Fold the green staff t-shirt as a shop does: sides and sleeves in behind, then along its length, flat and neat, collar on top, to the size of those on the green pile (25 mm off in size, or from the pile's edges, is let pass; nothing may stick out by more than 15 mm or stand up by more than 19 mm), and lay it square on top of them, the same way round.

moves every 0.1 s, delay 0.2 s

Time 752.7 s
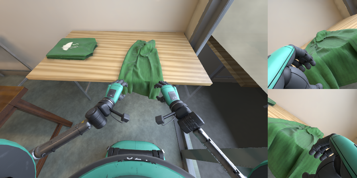C555 R532605320479580556489441580042t515518624i521575626m504576625r487576622l472578609e594589203 L487605321526580554483559421042t515482625i521425625m504424626r488424622l473423609e397586231 E503546

hold
hold
hold
hold
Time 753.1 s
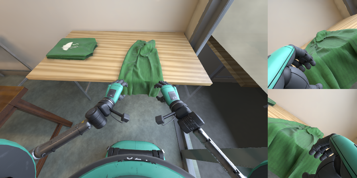C555 R532605320479580556489441580042t515518624i521575626m504576625r487576622l472578609e594589203 L487605322526580554483559421042t515482625i521425625m504424626r488424622l473423609e397586231 E503546

hold
hold
hold
hold
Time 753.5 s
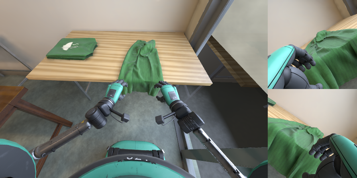C555 R532605320479580556489441580042t515518624i521575626m504576625r487576622l472578609e594589204 L487605322526580554483559421042t515482625i521425625m504424626r488424622l473423609e397586231 E503546

hold
hold
hold
hold
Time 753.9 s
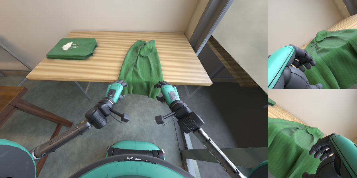C555 R532605320479580556489441580042t515518624i521575626m504576625r487576622l472578609e594589203 L487605322526580554483559421042t515482625i521425625m504424626r488424622l473423609e397586231 E503546

hold
hold
hold
hold
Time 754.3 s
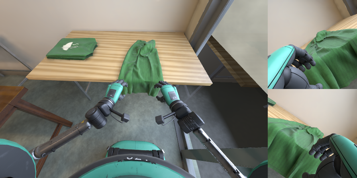C555 R532605320479580556489441580042t515518624i521575626m504576625r487576622l472578609e594589203 L487605322526580554483559421042t515482625i521425625m504424626r488424622l473423609e397586231 E503546

hold
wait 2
R501497501498500500500 L499496501498500500500
R502493502496500500500 L498493502496500501500
R503490504495500499500 L497490504495500502500
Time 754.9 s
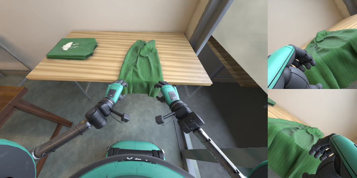C555 R532605320479580555489442580042t515518624i521575626m504576625r487576622l472578609e594589204 L487605321526580554483558421042t515482625i521425625m504424626r488424622l473423609e397586231 E503546

R504489505494500498500 L497489504494500502500
R505488505493500498500 L496487505493500502500
R505486505492500498500 L495486505493500503500
R506485506492499498500 L495485506492500503500
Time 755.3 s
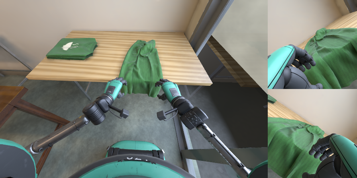C555 R533601321480585549488448585042t515518624i521575626m504576625r487576622l472578609e599588212 L486601323524585547481552417042t515482625i521425625m504424626r488424622l473423609e395584237 E503546

R507485507492499497500 L494485507492501503500
R508484508492499497500 L493484508492501503500
R508484508492499497500 L492484508492501503500
R509483509492498497500 L491483509492501503500
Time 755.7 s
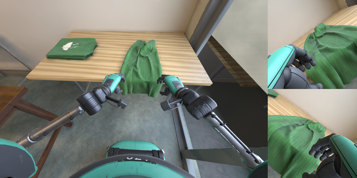C555 R536596323483590539486459590042t515518624i521575626m504576625r487576622l472578609e604586223 L483596325521590537478542412042t515482625i521425625m504424626r488424622l473423609e394582245 E503546

R510483510492498497500 L490483510493502504500
R511483511492498497500 L489482512493502504500
R512483511493498497500 L489482512493502504500
R513483512493497497500 L488483513493503504500e498486521
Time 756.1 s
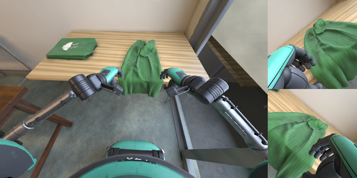C555 R540589326486595528482470594042t515518624i521575626m504576625r487576622l472578609e607583234 L479589328517595527475531408042t515482625i521425625m504424626r488424622l473423609e394578254 E503546

R514483512493497497500 L487483513493503504500
R514484513493497497500 L486483515493503504500
R515484513493496497500 L486483515493503503500
R515484514494496497500 L485484515494504503500
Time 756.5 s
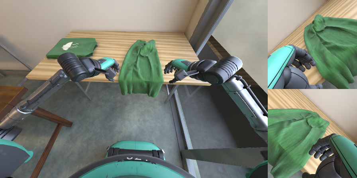C555 R545582331489598518477480595042t515518624i521575626m504576625r487576622l472578609e608578244 L474582333512598517469520407042t515482625i521425625m504424626r488424622l473423609e393572262 E503546

R515484514495496496500 L485485515495504504500
R515485513495496496500 L485485515496504504500
R515486513495496497500 L485485515496504503500
R515488512496496497500 L486487514496504503500
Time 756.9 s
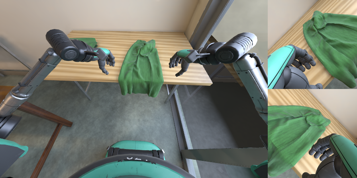C555 R552576336493599509471490595042t515518624i521575626m504576625r487576622l472578609e609573253 L468576339507599508463510407042t515482625i521425625m504424626r488424622l473423609e394568268 E503546

R514489512497496497500 L486488514497504503500
R513489512497497498500 L487490513497503503500
R512490511498497498500 L488490512498503503500
R511492509498497498500 L490492510498503502500
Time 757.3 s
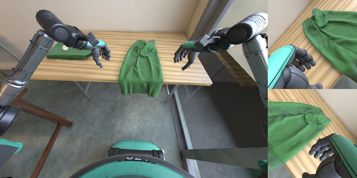C555 R558571341497600503465496594042t515518624i521575626m504576625r487576622l472578609e608569259 L462571345503600503458504409042t515482625i521425625m504424626r488424622l473423609e395564272 E503546

R510493507499497498500 L491493508499503502500
R506495504 L494495505
hold
L500499500500500500500
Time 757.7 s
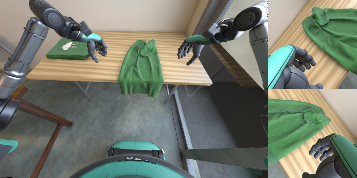C555 R562568344500600500461500592042t515518624i521575626m504576625r487576622l472578609e608567262 L458568349500600500454500411042t515482625i521425625m504424626r488424622l473423609e395562275 E503546

hold
R500500500
B502500500
B506500500
B511500500
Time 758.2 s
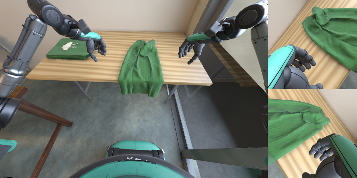C555 R562568345500600500461500592042t515518624i521575626m504576625r487576622l472578609e608567262 L458568349500600500454500411042t515482625i521425625m504424626r488424622l473423609e395562275 E503546

R500501502499500500500 B516499500
B521499500
B525499500
B528499500
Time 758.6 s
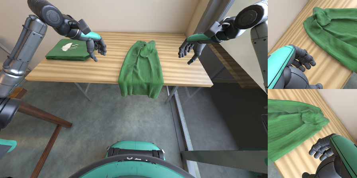C555 R562568345500600500461500592042t515518624i521575626m504576625r487576622l472578609e608567264 L458568349500600500454500411042t515482625i521425625m504424626r488424622l473423609e396562276 E503546

B531499501
R500499500 B534499501
B537499500
B540499500
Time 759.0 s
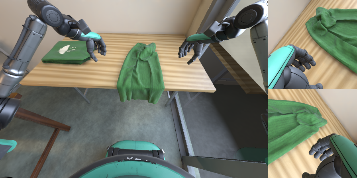C555 R562568345500600500461500592042t515518624i521575626m504576625r487576622l472578609e608567265 L458568349500600500454500411042t515482625i521425625m504424626r488424622l473423609e395562277 E503546

B542499500
B543499500
B543499500
B543499501
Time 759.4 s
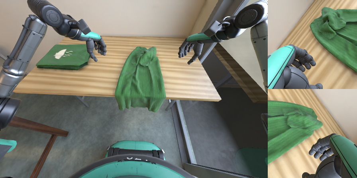C555 R562568345500600500461500592042t515518624i521575626m504576625r487576622l472578609e608566265 L458568349500600500454500411042t515482625i521425625m504424626r488424622l473423609e396562277 E503546

B543498501
B542498500
B540499500
B538499500
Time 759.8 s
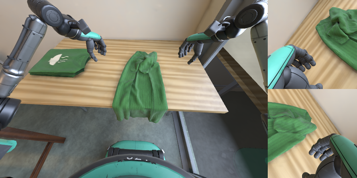C555 R562568345500600500461500592042t515518624i521575626m504576625r487576622l472578609e608566265 L458568349500600500454500411042t515482625i521425625m504424626r488424622l473423609e396562277 E503546

B536499501
B533499500
B530499500
B526499500
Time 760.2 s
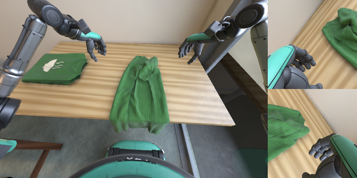C555 R562568345500600500461500592042t515518624i521575626m504576625r487576622l472578609e608566264 L458568349500600500454500411042t515482625i521425625m504424626r488424622l473423609e396562276 E503546

B522499501
B518500500
B513500500
B508500500
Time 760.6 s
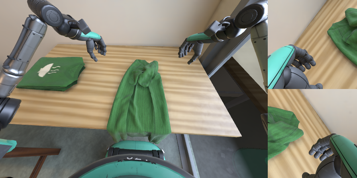C555 R562568345500600500461500592042t515518624i521575626m504576625r487576622l472578609e608566263 L458568349500600500454500411042t515482625i521425625m504424626r488424622l473423609e395562275 E503546

hold
L500499498
hold
hold
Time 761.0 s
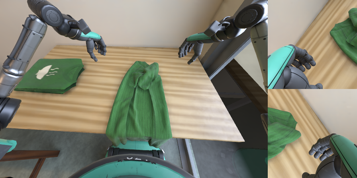C555 R562568345500600500461500592042t515518624i521575626m504576625r487576622l472578609e608566262 L458568349500600500454500411042t515482625i521425625m504424626r488424622l473423609e395562274 E503546

hold
R497501506t500498500i500502500m500501500r500502500l500502500 L506501505t500497500i500502500m500503500r500502500l500503500
R494501510501500501500t500496500i500504500m500504500r500504500l500504500 L511501509500501499500t500494500i500505500m500506500r500505500l500506500
R491502515501500502500 L516502513501501498500r500505500
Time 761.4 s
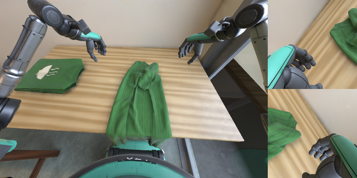C555 R562568345500600500461500592042t515518624i521575626m504576625r487576622l472578609e608566263 L458568349500600500454500411042t515482625i521425625m504424626r488424622l473423609e396562275 E503546

R490504517501500502500 L518504514501501498500t500495500i500505500m500506500r500505500l500505500
R489504518502501502500 L520505516501501498500t500495500i500505500m500506500r500505500l500505500
R489505519502501502500 L521506517501501498500t500495500i500505500m500506500r500505500l500505500
R488507520502501502500 L522508518501501498500t500495500i500505500m500506500r500505500l500505500
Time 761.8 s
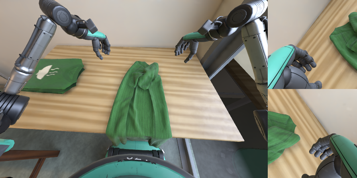C555 R559569351497600501461498592049t515515624i521579626m504579625r487580621l472582609e604567267 L464569354502600501453502412029t515475625i521431625m504431626r488430622l473429609e402564280 E503546

R488508520502500502500 L523509518502501498500t500495500i500505500m500506500r500505500l500505500
R487510520502500502500 L523511518502501497500t500495500i500505500m500506500r500505500l500505500
R488511520502501502500 L523513518502501497500t500495500i500505500m500506500r500505500l500505500
R487512520502501502500 L523514519503501497500t500495500i500505500m500506500r500505500l500505500
